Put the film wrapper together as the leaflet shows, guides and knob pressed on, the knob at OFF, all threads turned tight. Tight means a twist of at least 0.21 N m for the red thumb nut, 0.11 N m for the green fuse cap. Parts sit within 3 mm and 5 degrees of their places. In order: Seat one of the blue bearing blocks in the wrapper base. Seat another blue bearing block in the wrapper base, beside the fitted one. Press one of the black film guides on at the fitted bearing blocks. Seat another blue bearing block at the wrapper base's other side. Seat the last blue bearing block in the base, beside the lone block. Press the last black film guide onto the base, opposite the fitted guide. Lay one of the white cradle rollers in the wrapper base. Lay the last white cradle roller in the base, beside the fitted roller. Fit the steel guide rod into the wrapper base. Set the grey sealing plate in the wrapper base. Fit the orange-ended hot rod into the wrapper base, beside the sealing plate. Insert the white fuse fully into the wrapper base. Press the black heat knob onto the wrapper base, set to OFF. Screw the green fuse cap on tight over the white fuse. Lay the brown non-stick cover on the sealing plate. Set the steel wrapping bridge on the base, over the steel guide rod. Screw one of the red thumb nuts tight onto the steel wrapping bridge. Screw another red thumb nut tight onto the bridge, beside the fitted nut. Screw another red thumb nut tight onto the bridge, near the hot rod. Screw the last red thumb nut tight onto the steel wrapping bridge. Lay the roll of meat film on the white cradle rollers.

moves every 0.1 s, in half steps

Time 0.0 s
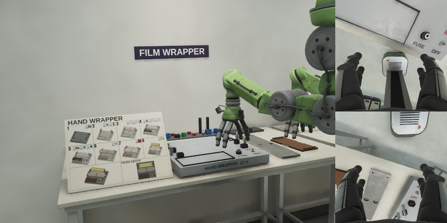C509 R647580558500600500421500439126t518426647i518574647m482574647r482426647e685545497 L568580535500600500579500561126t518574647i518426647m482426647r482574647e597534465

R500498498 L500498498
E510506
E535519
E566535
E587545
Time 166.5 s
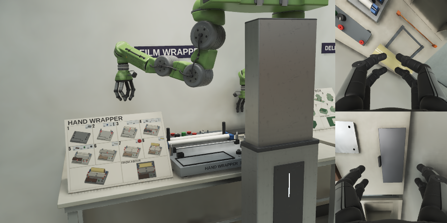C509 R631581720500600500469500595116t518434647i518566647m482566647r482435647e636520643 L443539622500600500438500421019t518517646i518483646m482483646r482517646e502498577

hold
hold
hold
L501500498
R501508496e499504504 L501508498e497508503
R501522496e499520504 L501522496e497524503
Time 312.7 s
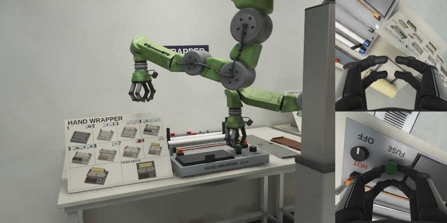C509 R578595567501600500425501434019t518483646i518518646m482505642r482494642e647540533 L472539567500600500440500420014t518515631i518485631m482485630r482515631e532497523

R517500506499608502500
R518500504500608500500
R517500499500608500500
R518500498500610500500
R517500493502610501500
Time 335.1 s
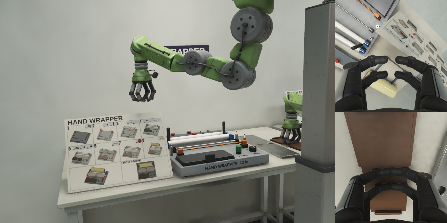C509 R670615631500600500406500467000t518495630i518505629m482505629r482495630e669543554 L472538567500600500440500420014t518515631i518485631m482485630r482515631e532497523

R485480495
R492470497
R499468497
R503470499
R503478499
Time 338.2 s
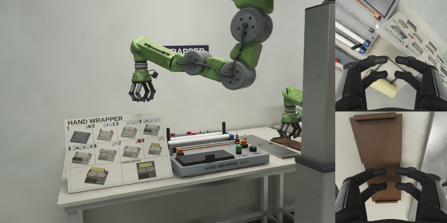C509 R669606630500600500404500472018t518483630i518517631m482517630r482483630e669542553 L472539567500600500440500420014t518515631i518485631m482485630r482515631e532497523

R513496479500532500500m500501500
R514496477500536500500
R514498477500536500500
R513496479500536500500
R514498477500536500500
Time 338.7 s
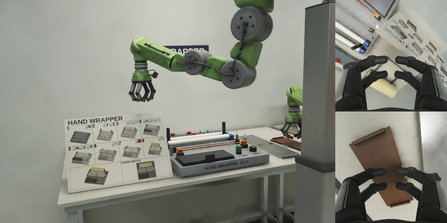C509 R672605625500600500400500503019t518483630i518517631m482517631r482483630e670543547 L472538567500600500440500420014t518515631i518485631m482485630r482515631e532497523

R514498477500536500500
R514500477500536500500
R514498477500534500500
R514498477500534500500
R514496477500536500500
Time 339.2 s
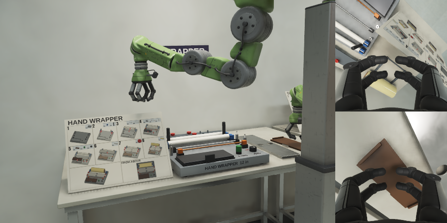C509 R675605619500600500406500535019t518483630i518517631m482517631r482483630e670545542 L472538567500600500440500420014t518515631i518485631m482485630r482515631e532497523

R514498477500536500500
R516498478500536500500
R516498478500536500500
R513498479500536500500
R513498479500536500500
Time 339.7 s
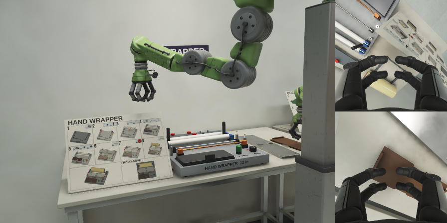C509 R679604614500600500421500562019t518483630i518517631m482517631r482483630e670546537 L472538567500600500440500420014t518515631i518485631m482485630r482515631e532497523

R514498477500536500500
R514498477500536500500
R514496477500534500500
R514498477500534500500
R513498479500536500500
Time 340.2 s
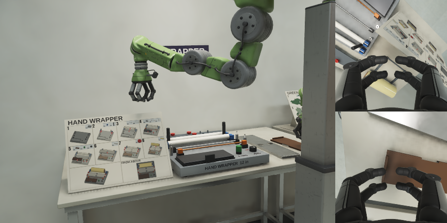C509 R682604608500600500446500584019t518483630i518517631m482517631r482483630e670547532 L472538567500600500440500420014t518515631i518485631m482485630r482515631e532497523

R513500479500534500500
R510506484499524502500
R508512490499514502500
R504510495500508500500
hold
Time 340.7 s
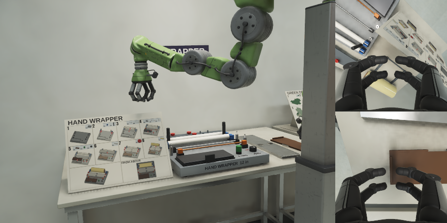C509 R684605604500600500467500594019t518483630i518517631m482517631r482483630e670548529 L472538567500600500440500420014t518515631i518485631m482485630r482515631e532497523

hold
hold
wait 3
R503510499
R501522498
R501532498
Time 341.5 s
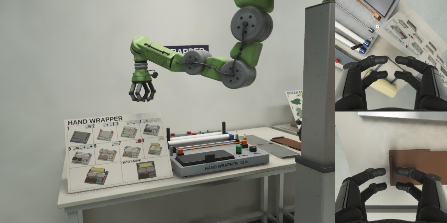C509 R684608604500600500467500594019t518483630i518517631m482517631r482483630e670548529 L472538567500600500440500420014t518515631i518485631m482485630r482515631e532497523

R501534498
R501530498
R503520499
R503510499
hold
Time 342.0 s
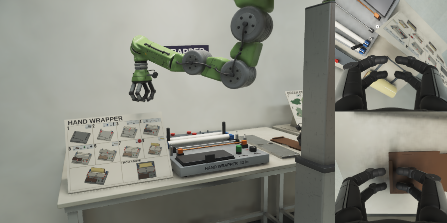C509 R684614605500600500467500594019t518483630i518517631m482517631r482483630e670549529 L472538567500600500440500420014t518515631i518485631m482485630r482515631e532497523

R501500498
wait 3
Rt500505500i500495500m500495500r500504500
hold
Ri500495500m500495500r500504500
Rt500503500i500495500m500495500r500504500
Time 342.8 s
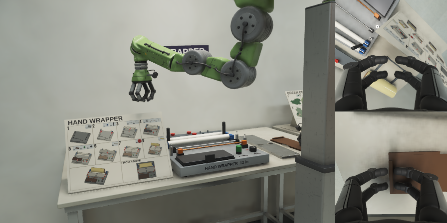C509 R684614604500600500467500594010t518487630i518513631m482513631r482486630e670549529 L472538567500600500440500420014t518515631i518485631m482485630r482515631e532497523

Rt500503500i500495500m500495500r500504500
Ri500495500m500495500r500504500
Rt500498500i500500499m500499500r500504500
Rt500505496i500490494m500490494r500509495
Rt500512491i500481486m500481486r500518487
Rt500517488i500474480m500474479r500525480
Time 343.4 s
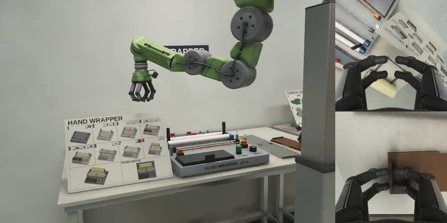C509 R684615604500600500467500594003t518489629i518509630m482509630r482490630e670549529 L472538567500600500440500420014t518515631i518485631m482485630r482515631e532497523

R503496499i500476481m500475480
R503488499
R501478498
R501468498
R500466500
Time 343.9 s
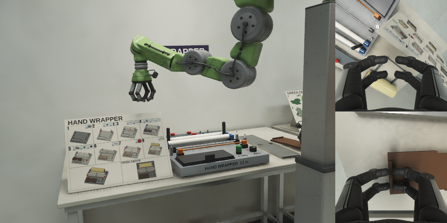C509 R684610604500600500467500594003t518490629i518509630m482509630r482490630e670548528 L472538567500600500440500420014t518515631i518485631m482485630r482515631e532497523

R502470501
R503478499
R503488499
R501496498
hold
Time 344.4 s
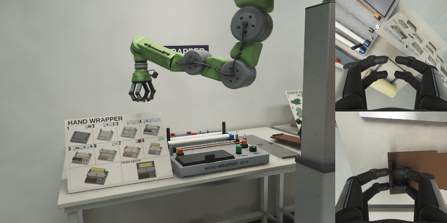C509 R684606604500600500467500594003t518490629i518509630m482509630r482490630e670548529 L472538567500600500440500420014t518515631i518485631m482485630r482515631e532497523

hold
R489482501500496500500
R473464504502490501500
R453444509502484501500
R435432512502480501500
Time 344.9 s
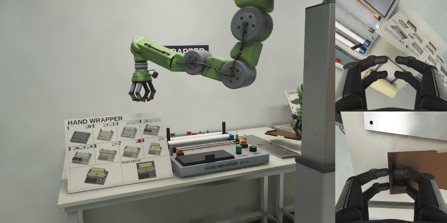C509 R677597606501600500459500591003t518490629i518509630m482509630r482490630e670547529 L472538567500600500440500420014t518515631i518485631m482485630r482515631e532497523

R425424515501478503500
R423422514499476502500
R420424511499474502500
R416430506501474503500
R411436495501470503500
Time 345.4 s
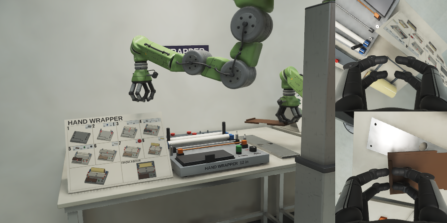C509 R655578609500600501439499579003t517490629i518509630m482509630r482490630e667540535 L472539567500600500440500420014t518515631i518485631m482485630r482515631e532497523

R408444484501468503500
R406456473501466503500
R405468462501464503500
R406480454501462503500
R408490446501462503500
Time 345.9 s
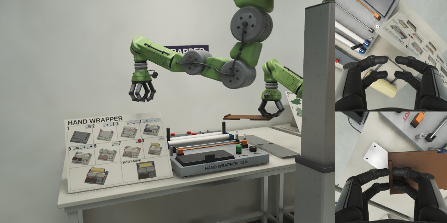C509 R631569601500600502418499558003t517490629i518509630m482509630r482490630e663535535 L472539567500600500440500420014t518515631i518485631m482485630r482515631e532497523

R412494443501462503500
R412498441501462503500
R410500440501464503500
R410500440501464503500
R410498440501462503500
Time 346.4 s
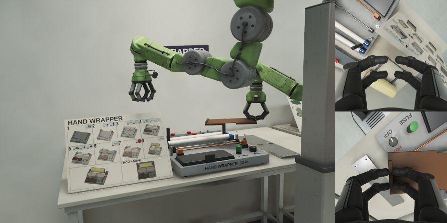C509 R604569584499600503403498524003t517490629i518509630m482509630r482490630e658535533 L472539567500600500440500420014t518515631i518485631m482485630r482515631e532497523

R410498440501462503500
R411498438501462503500
R410498440501462503500
R410498440499462502500
R412502441501464503500t501515490i499475480r499524482
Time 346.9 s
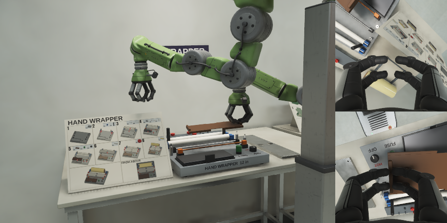C509 R580569568498600504401499489003t517490629i518509630m482509630r482490630e647535534 L472539567500600500440500420014t518515631i518485631m482485630r482515631e532497523

R419514445501466503500
R429532453501470503500
R453556470499480504500
R480574485499490504500
R497580497
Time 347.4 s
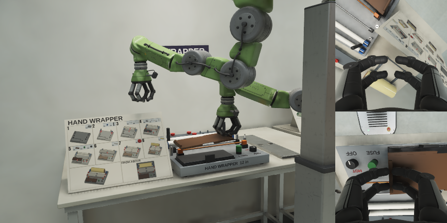C509 R566583559498600504405499470003t518490629i518509630m482509630r482490630e638539533 L472539567500600500440500420014t518515631i518485631m482485630r482515631e532497523

R502574501
R504558501
R504538501
R504518501
hold
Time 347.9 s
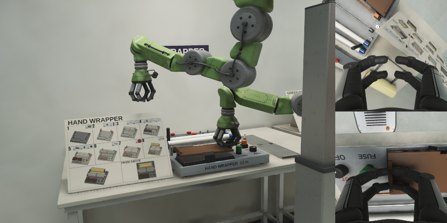C509 R566594560497600503405498470003t518490630i518509630m482509630r482489630e641543533 L472539567500600500440500420014t518515631i518485631m482485630r482515631e532497523

hold
hold
hold
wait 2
R503502499503500497500
R503504499507500492500
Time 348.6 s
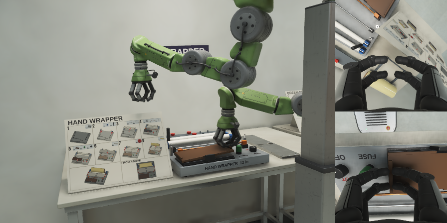C509 R567594560498600504405500470003t518490629i518509630m482509630r482489630e641543533 L472539567500600500440500420014t518515631i518485631m482485630r482515631e532497523

R501504498508500490500
R501502498505500491500
R502502494502498494500
R502502494501496498500
R502508494
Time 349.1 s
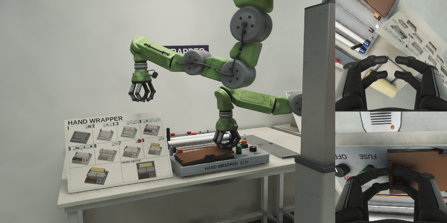C509 R566595559504600507405506468003t519490630i518509630m482509630r482489630e638542532 L472539567500600500440500420014t518515631i518485631m482485630r482515631e532497523

R503512497
R503508499
R503506499
R506504500
R511502499500504500500
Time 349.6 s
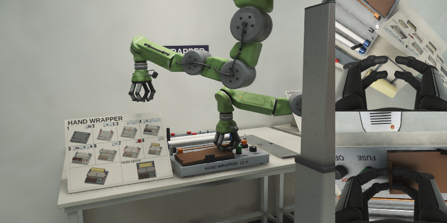C509 R567598559503600507405505468003t519490630i518509630m482508630r482489630e638543532 L472539567500600500440500420014t518515631i518485631m482485630r482515631e532497523

R511500499
R506500500500504500500
R504502501
R504504501498500499500
R504504501497500501500
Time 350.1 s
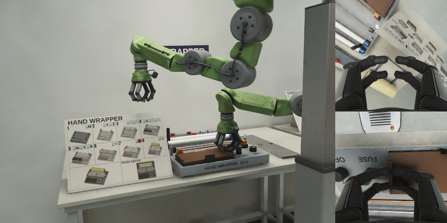C509 R568599559503600505405505470003t519490630i518508630m482509630r482489630e639543532 L472539567500600500440500420014t518515631i518485631m482485630r482515631e532497523

R503504499
R503504499497500501500
R503504499
R502504501
R501504498498500499500
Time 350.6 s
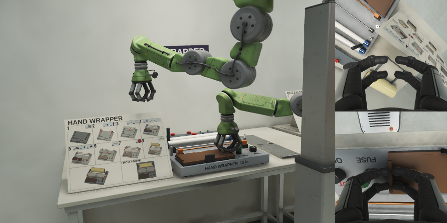C509 R568600559502600503405503470003t519489630i518508630m482509630r482489630e640544533 L472539567500600500440500420014t518515631i518485631m482485630r482515631e532497523

R501504498
hold
R503502499500500500500
Rm500476481r500525480
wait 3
Rt500508495i500486492m500487492r500514492
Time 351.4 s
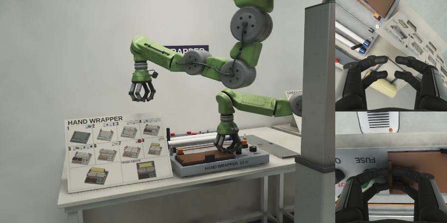C509 R567600559502600502405502470003t519489630i518508630m482508630r482489631e639543533 L472539567500600500440500420014t518515631i518485631m482485630r482515631e532497523

Rt500501500i500499500m500499500r500501500
Rt500499500i500501500m500501500r500499500
Rt500498500i500502500m500502500r500498500
R503502497500500500500t500498500i500502500m500502500r500498500
Rt500497500i500503500m500502500r500497500
Rt500497500m500503500
Rt500498499i500503500m500503500
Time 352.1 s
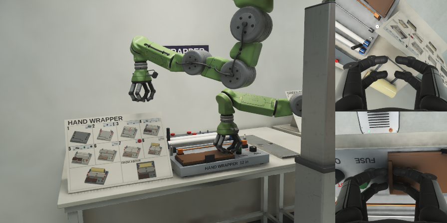C509 R567601559502600502405502470011t519485630i518511629m482511630r482485631e639543533 L472539567500600500440500420014t518515631i518485631m482485630r482515631e532497523

Rt500500499i500503501
Rt500501500m500503501
Rr500501500
R502498501
hold
hold
Rm500500501
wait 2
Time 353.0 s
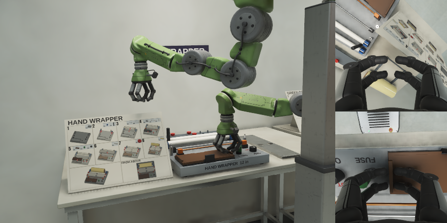C509 R567600559502600502405502470012t519486630i518514630m482514631r482486631e639543533 L472539567500600500440500420014t518515631i518485631m482485630r482515631e532497523

R503482499i500500501m500499500
R506464500i500499500
R521452511i500501500m500501500
R544452525i500501500
R568470542r500499500
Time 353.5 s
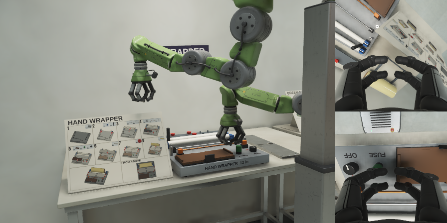C509 R573591563501600502405502470013t519486630i518514630m482514631r482486631e642543533 L472539567500600500440500420014t518515631i518485631m482485630r482515631e532497523

R587488555t500500501
R596498560500502500500
R596500560
R597502558
R599502556
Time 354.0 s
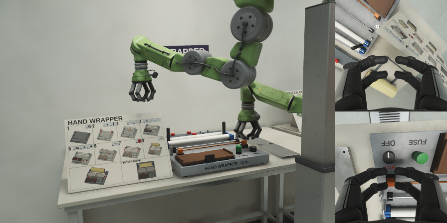C509 R598591579501600501405501470013t519486631i518514630m482515631r482485631e656545532 L472539567500600500440500420014t518515631i518485631m482485630r482515631e532497523

R600502555501502498500
R600502553
R604504550
R605504546
R606504542
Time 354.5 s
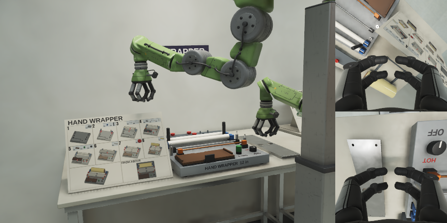C509 R622591591500600501404501471013t519486631i518514630m482515631r482485631e665545528 L472539567500600500440500420014t518515631i518485631m482485630r482515631e532497523

R607506540501502498500
R611508535
R610508531
R611508527500500500500
R613510523
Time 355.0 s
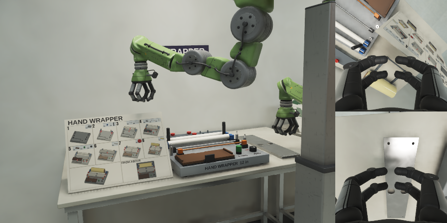C509 R650593600500600501404500472013t519486631i518514630m482515631r482485631e668545526 L472539567500600500440500420014t518515631i518485631m482485630r482515631e532497523

R614512517
R614512513499502497500
R613512508
R614514507
R614514505
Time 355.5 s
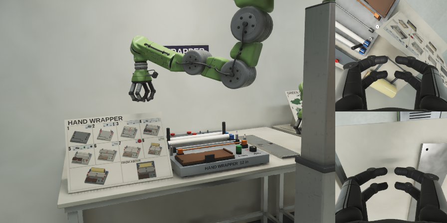C509 R679596604499600500404500473013t519486631i518514630m482515631r482485631e670545528 L472538567500600500440500420014t518515631i518485631m482485630r482515631e532497523

R614514505
R613512504
R606512504501502498500
R585510503
R560506503
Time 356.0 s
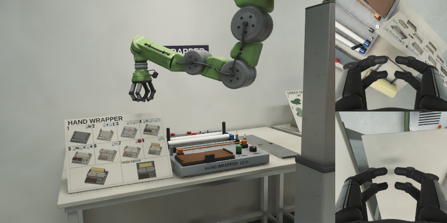C509 R708600605499600500404500474013t519486631i518514630m482515631r482485631e675544535 L472538567500600500440500420014t518515631i518485631m482485630r482515631e532497523

R532504500
hold
hold
hold
R501498498500500500500
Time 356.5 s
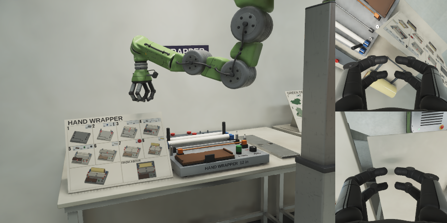C509 R710600605500600500404500474013t519486631i518514630m482515631r482485631e676544536 L472538567500600500440500420014t518515631i518485631m482485630r482515631e532497523

Rt500499500
R503500499t500493506i500507506m500507506r500494506
Rt500476515i500525516m500525515r500476516
Rt500457517i500541517m500541517r500460517
Rt500451509i500548510m500547510r500452510
Rt500464501m500534502
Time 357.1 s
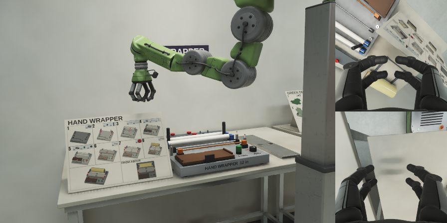C509 R710600605500600500404500474090t519446649i518551649m482551649r482449649e676544536 L472538567500600500440500420014t518515631i518485631m482485630r482515631e532497523

Rt500480498i500523498m500523498r500477498
Rm500511498
hold
hold
B503505500
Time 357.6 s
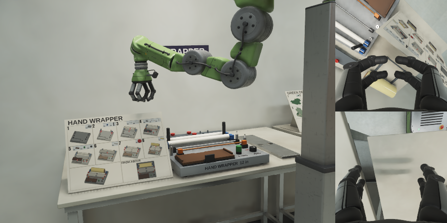C509 R710600605500600500404500474126t519426647i518574647m482574647r482426647e676544536 L472538567500600500440500420014t518515631i518485631m482485630r482515631e532497523

B510513500
B517523500
B523531500
B529539501
B534546501
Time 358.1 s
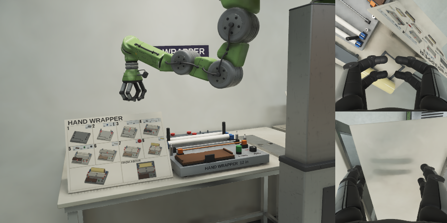C509 R695600610500600501404500473126t519426647i518574647m482574647r482426647e660544541 L458538572500600500440500420014t518515631i518485631m482485630r482515631e517497528

R496498501 B537550500
B539553500
B540554501
B539553501
B538551500
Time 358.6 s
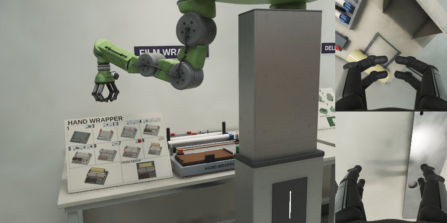C509 R661600621500600500404500473126t519426647i518574647m482574647r482426647e627544552 L424539583500600500440500420014t518515631i518485631m482485630r482515631e484497538

B535547500
B531542500
B526535501
B520528501
B514519500
